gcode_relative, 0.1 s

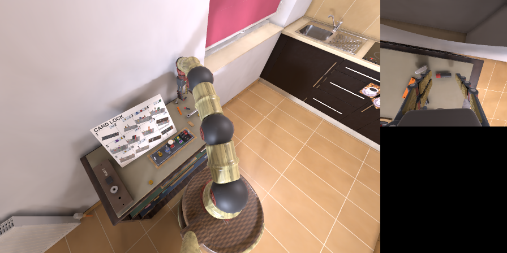R 799 -210 65, 0 0 -100, 42 -91 -1, 66. Base. Camera 43 155 905, 47 -26 -84, -49 -87 0

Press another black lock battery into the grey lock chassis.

G91 G1 X0.2 Y0.2 Z-5.9 A-0.2 B0.1 C0.3 S66.5
